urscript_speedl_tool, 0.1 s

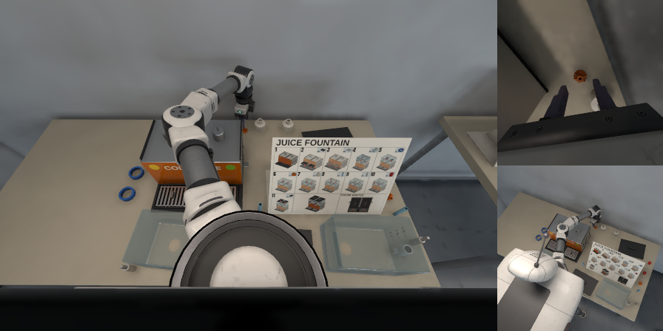R -21 659 651, 0 100 0, 26 0 96, 47. Base. Head 0 58. Camera 726, 0 85 53, 100 0 0

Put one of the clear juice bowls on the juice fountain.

speedl(in_tool([-0.001, 0.001, 0.013, 0.00, 0.00, 0.00]), a=5)
rq_move(146)
set_base([0.000, 0.000, 0.00])
set_head([0.00, 0.00])
